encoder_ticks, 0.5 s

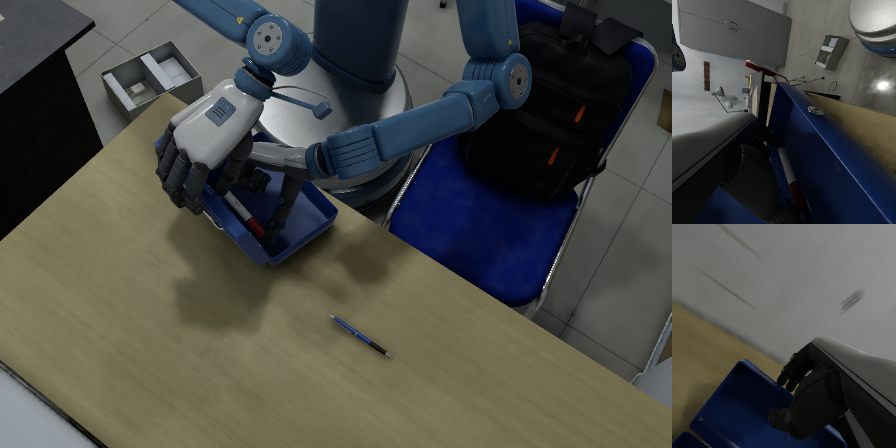R joints 77 -7 -86 77 23 -94 90, 794 259 209, 27 -5 -96, 95 -15 28, 40, tips 21 36 177, 30 97 178, 6 98 178, -18 98 173, -39 100 155. L joints 11 35 -9 106 75 -70 -102, 703 259 40, 65 -16 -75, 25 97 1, 92, tips 21 10 177, 21 -141 178, 9 -64 89, -14 -60 80, -31 -59 73. Torso joints 355. Camera 1191 714 1177, -43 -23 -87, -57 82 7
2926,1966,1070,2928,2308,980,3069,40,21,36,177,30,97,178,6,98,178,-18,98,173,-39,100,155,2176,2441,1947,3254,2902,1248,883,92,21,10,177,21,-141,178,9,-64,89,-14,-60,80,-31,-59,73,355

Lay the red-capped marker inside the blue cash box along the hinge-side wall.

2925,1966,1070,2928,2308,980,3068,40,21,36,177,30,97,178,6,97,178,-18,98,173,-39,101,155,2177,2440,1947,3250,2901,1250,880,76,20,-6,180,21,-125,181,9,-64,89,-15,-60,80,-31,-59,73,355
